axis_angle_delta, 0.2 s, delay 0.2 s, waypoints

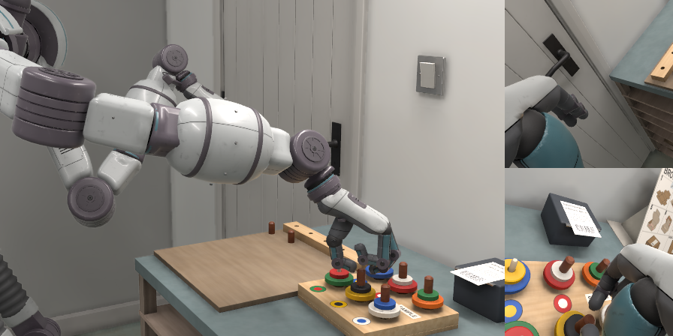R 864 -476 85, 0 -1 -100, 96 -29 0, 10, tips 24 37 133, 26 79 136, 9 55 92. L 561 217 207, 0 0 -100, -100 0 0, 119, tips 21 13 152, 30 -130 154, 6 -130 154. Base. Camera 634 -1710 571, 2 97 -22, 100 -2 0

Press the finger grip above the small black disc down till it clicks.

right position: -0.1 -0.1 1.2; rotation: 0.17 0.88 -0.44 0.1; gripper: 0.3; thumb: 0.1 0.4 0.0; index: 0.1 -0.5 0.0; middle: 0.0 0.0 0.0
left position: 0.0 0.0 0.0
base: 0.0 0.0 0.0
